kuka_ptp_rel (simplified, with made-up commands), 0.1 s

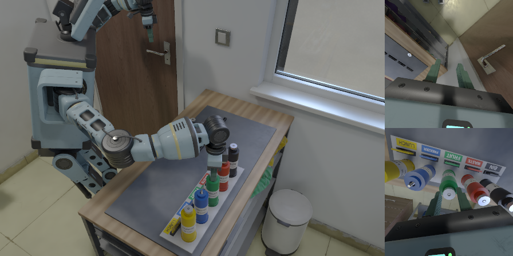R joints 92 65 -69 68 -98 97 -160, 498 -561 183, 0 0 -100, 31 95 0, 36. L joints 124 56 -81 113 107 -105 51, 404 267 358, 8 -1 -100, 17 99 0, 39. Torso joints 491. Base. Camera 242 -1277 1025, 18 75 -64, 97 -24 0

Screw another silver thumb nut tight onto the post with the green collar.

R: PTP_REL {A1 0.37, A2 0.04, A3 -0.80, A4 -0.17, A5 0.36, A6 -0.32, A7 11.68}
R: GRIP(17.9)
L: PTP_REL {A1 -0.10, A2 -0.03, A3 -0.06, A4 0.00, A5 -0.04, A6 0.06, A7 0.01}
